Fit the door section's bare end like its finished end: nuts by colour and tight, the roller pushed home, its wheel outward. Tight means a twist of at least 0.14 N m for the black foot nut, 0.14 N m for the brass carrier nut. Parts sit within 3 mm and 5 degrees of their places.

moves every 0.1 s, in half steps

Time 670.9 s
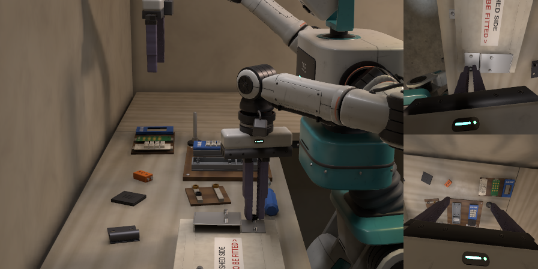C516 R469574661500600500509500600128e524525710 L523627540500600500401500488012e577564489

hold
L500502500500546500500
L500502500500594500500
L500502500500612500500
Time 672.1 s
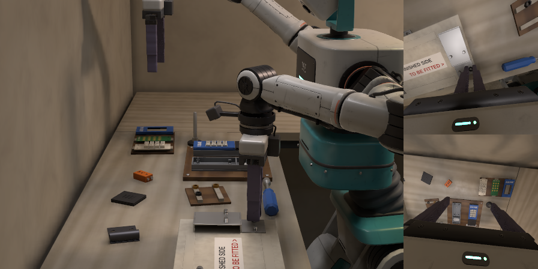C516 R469574661500600500509500600128e524525710 L523627540500600500521500598012e577566489

L500500500500610500500
L500500500500612500500
L500500500500612500500
L500500500500612500500
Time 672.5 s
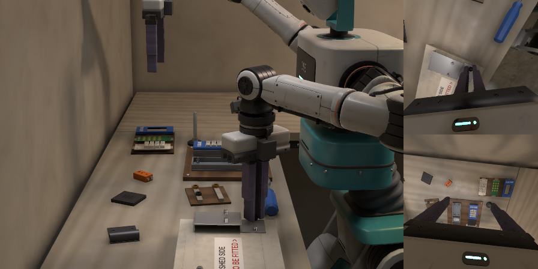C516 R469574661500600500509500600128e524525710 L523627540500600500587500550012e577565489

L500500500500612500500
L500500500500612500500
L500500500500610500500
L500500500500610500500e500494502
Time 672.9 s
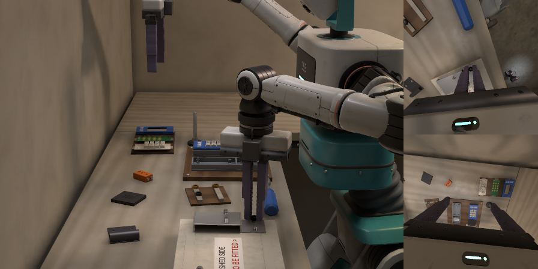C516 R469574661500600500509500600128e524525710 L523627540500600500592500460012e577566489

L500500500500612500500
L500500500500612500500
L500500500500612500500
L500500500500612500500
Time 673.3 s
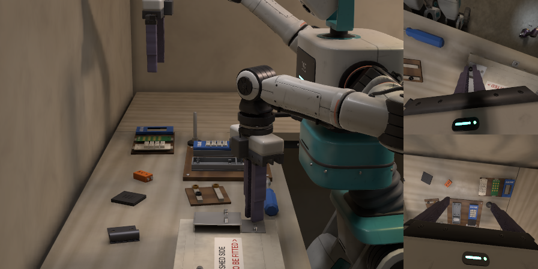C516 R469574661500600500509500600128e524525710 L523627540500600500532500405012e577566489

L500500500500608500500
L500500500500590500500
L500498500500566500510
L500498500500536500509
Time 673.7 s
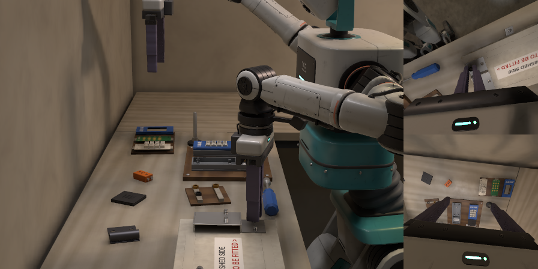C516 R469574661500600500509500600128e524525710 L523627540500600500466500406012e577566489

L500498500500512500500
hold
hold
L500500500
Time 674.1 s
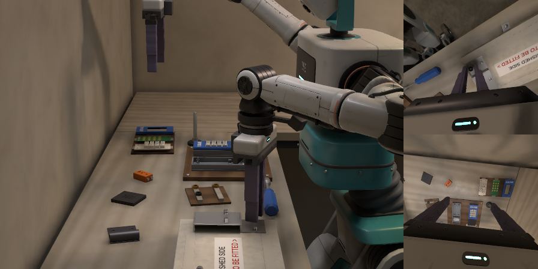C516 R469574661500600500509500600128e524525710 L523627540500600500461500408021e577566489

L500500500500492500500
L500500500500454500500
L500500500500412500500e504494500
L500502500500392500500
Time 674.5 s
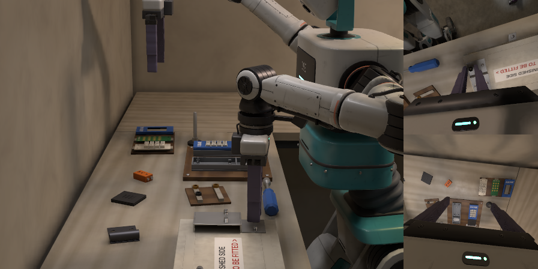C516 R469574661500600500509500600128e524525710 L523627540500600500494500400021e577566489

L500500500500390500500
L502500500500390500500
L500500500500388500500
L500500500500388500500
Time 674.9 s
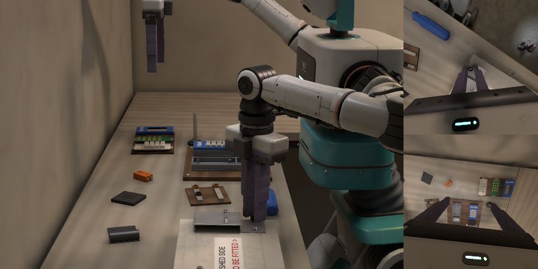C516 R469574661500600500509500600128e524525710 L523627540500600500569500428021e577566489

L500500500500388500500
L500500500500388500500e502498500
L500500500500388500500
L500500500500388500500
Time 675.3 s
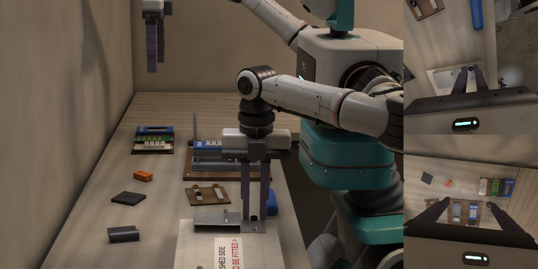C516 R469574661500600500509500600128e524525710 L523627540500600500600500503021e577566489

L500500500500388500500
L500500500500388500500e502498500
L500500500500388502500
L500500500500390502500
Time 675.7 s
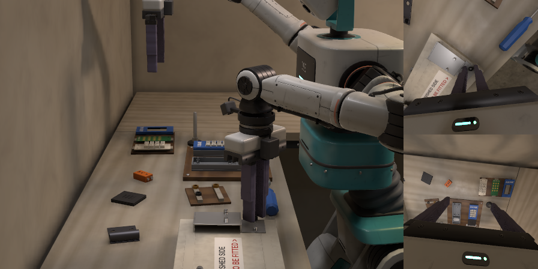C516 R469574661500600500509500600128e524525710 L523627540500600500564500577021e577566489

L500500500500390500500
L500500500500388500500
L500500500500388500500e500494502
L500500500500388500500
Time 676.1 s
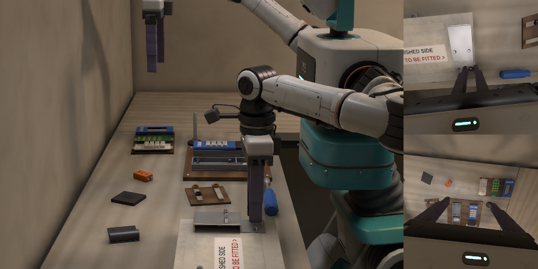C516 R469574661500600500509500600128e524525710 L523627540500600500487500599021e577565489

L500500500500388500500
L500502500500388500500
L500500500500388500500
L500500500500388500500
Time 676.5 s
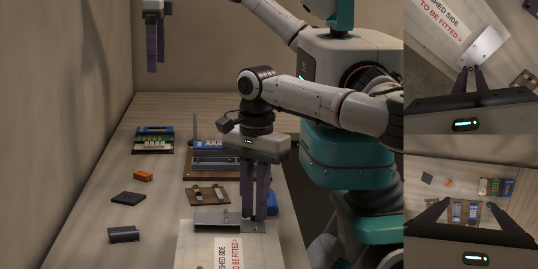C516 R469574661500600500509500600128e524525710 L523627540500600500417500556021e577566489

L500500500500392500500e502496500
L500500500500412500500
L500498500500436500500
L500500500500464500500
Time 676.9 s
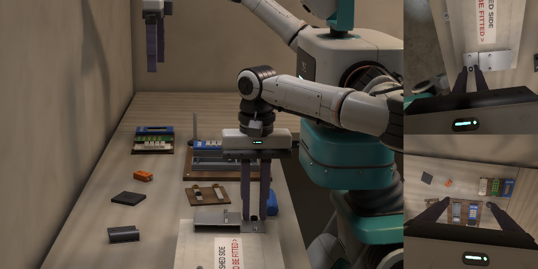C516 R469574661500600500509500600128e524525710 L523627540500600500400500494021e577565489

hold
hold
L500500500500500500479
hold
hold
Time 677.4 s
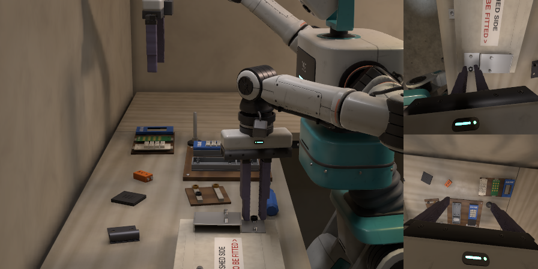C516 R469574661500600500509500600128e524525710 L523627540500600500401500488021e577565489

hold
hold
hold
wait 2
L500500500500546500500
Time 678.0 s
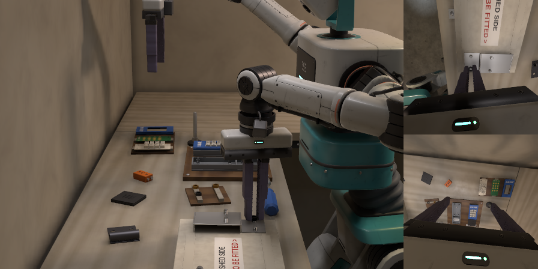C516 R469574661500600500509500600128e524525710 L523627540500600500400500492012e577565489

L500500500500594500500
L500500500500610500500
L500500500500610500500
L500500500500612500500e500496502
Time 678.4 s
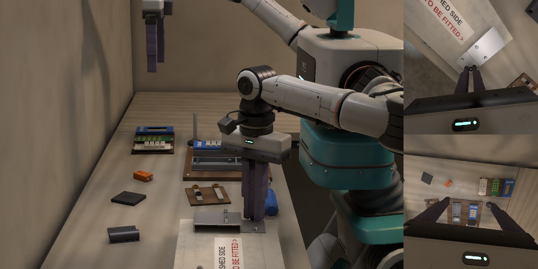C516 R469574661500600500509500600128e524525710 L523627540500600500426500567012e577566489

L500500500500612500500
L500500500500612500500
L502500500500612500500
L502500500500612500500
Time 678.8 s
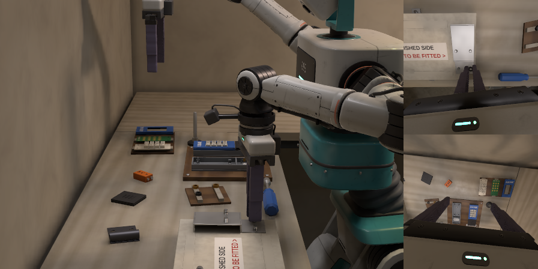C516 R469574661500600500509500600128e524525710 L523627540500600500500500600012e577566489

L502500500500612500500
L500500500500612500500e502496500
L500500500500612500500
L500500498500610500500
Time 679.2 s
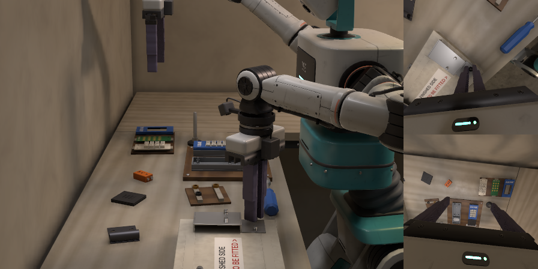C516 R469574661500600500509500600128e524525710 L523627540500600500574500567012e577565489

L500500498500610500500
L500500498500612500500
L500500498500612500500
L500500498500612500500e500496502
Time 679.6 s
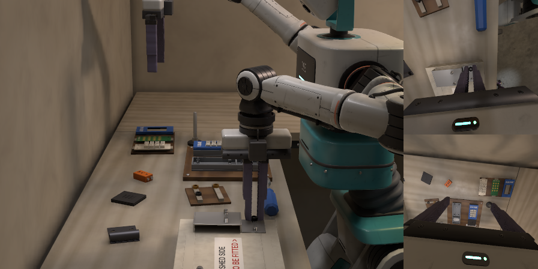C516 R469574661500600500509500600128e524525710 L523627540500600500599500490012e577566489

L500500498500612500500
L500500498500612500500
L500500498498612500500
L500500498498610500500
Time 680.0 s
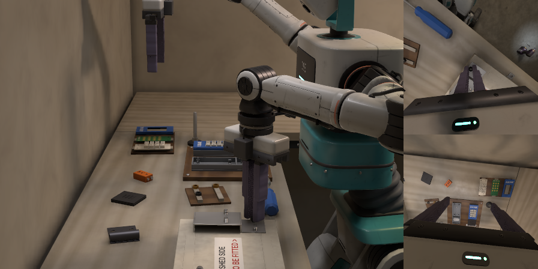C516 R469574661500600500509500600128e524525710 L523627540500600500559500419012e577566489

L500500498500610500500
L500500500500612500500e502496500
L500500500500608500500
L500500500500590500500
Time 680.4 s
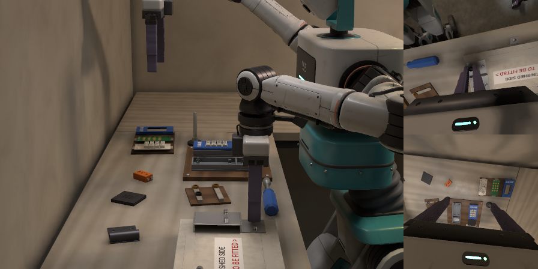C516 R469574661500600500509500600128e524525710 L523627540500600500483500401012e577566489

L500500500500566500510
L500500500500536500509
L500500500500512500500
hold
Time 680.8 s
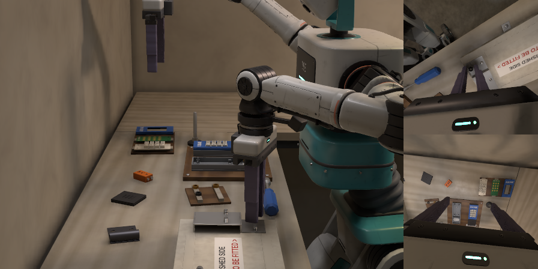C516 R469574661500600500509500600128e524525710 L523627540500600500461500408022e577566489

L500500500500492500500
L500500500500454500500
L500500500500412500500
L500500500500392500500
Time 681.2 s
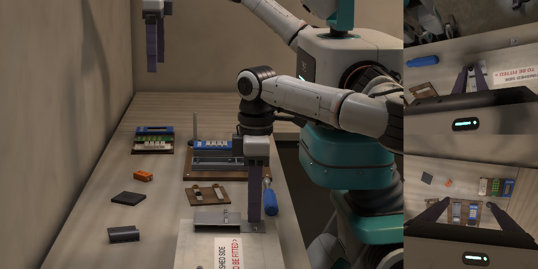C516 R469574661500600500509500600128e524525710 L523627540500600500504500400021e577566489

L500500500500388500500
L500500500500388500500e502494502
L500500500500388500500
L500498500500388500500
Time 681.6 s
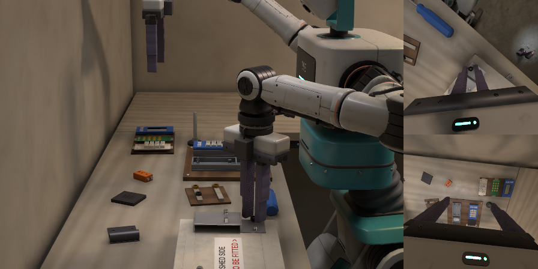C516 R469574661500600500509500600128e524525710 L523627540500600500577500436021e577565489

L500500500500388500500
L500502500500388500500
L500500500500390500500
L500500500500390500500
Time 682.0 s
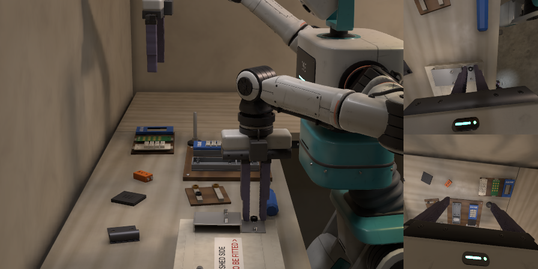C516 R469574661500600500509500600128e524525710 L523627540500600500599500514021e577566489

L500500500500388500500e504496500
L500500500500388500500
L500498500500388502500
L500500500500388500500
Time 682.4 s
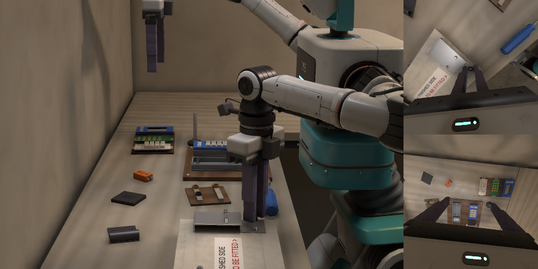C516 R469574661500600500509500600128e524525710 L523627540500600500556500583021e577566489

L500500500500388500500
L500502500500388500500
L500500500500390500500e504494500
L500500500500390500500
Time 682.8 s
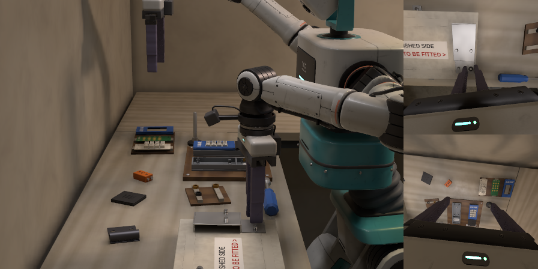C516 R469574661500600500509500600128e524525710 L523627540500600500477500597021e577565489

L500498500500388500500
L500500500500388500500
L500500500500388500500
L500500500500388500500
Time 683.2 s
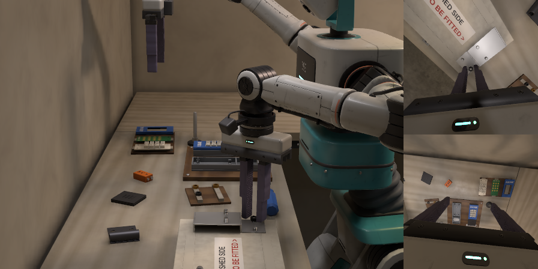C516 R469574661500600500509500600128e524525710 L523627540500600500412500547021e577565489

L500500500500392500500
L500500500500410500500
L500502500500434500500
L500500500500464500500
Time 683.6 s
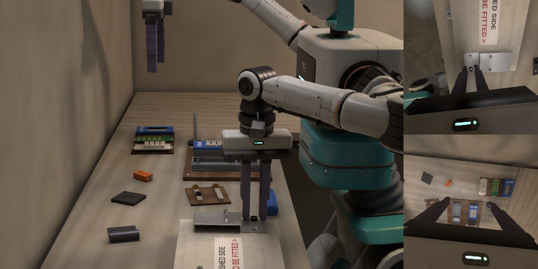C516 R469574661500600500509500600128e524525710 L523627540500600500401500490021e577566488

hold
hold
L500500500500500500479
hold
hold
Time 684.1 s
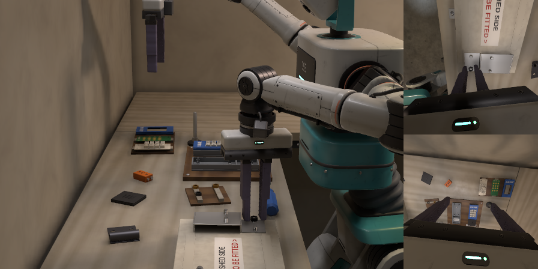C516 R469574661500600500509500600128e524525710 L523627540500600500401500487015e577566488

hold
hold
hold
L500500500500548500500e502492502
L500500500500594500500
